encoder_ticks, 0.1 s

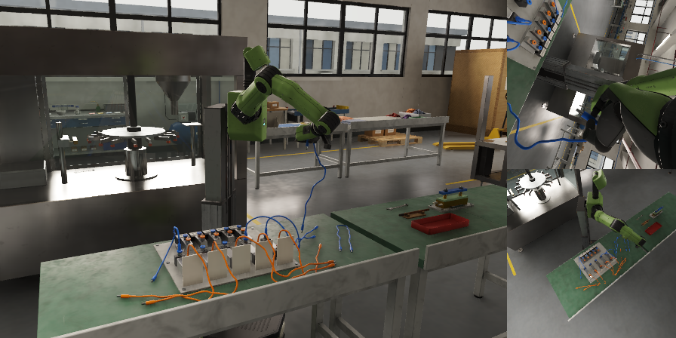R joints -41 131 81 108 -39, 386 -308 1334, 7 90 -43, -100 5 -5, 0, tips 20 37 105, 19 56 107, 7 45 63, -11 44 55. Torso joints 895. Base. Camera 575 -1992 1629, -24 94 -24, 97 25 1
1577,3535,2975,3275,1610,0,20,37,105,19,56,107,7,45,63,-11,44,55,895,0,0,2048

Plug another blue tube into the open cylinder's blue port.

1535,3527,2950,3265,1582,0,22,61,89,25,31,86,7,46,62,-11,44,55,895,0,0,2048
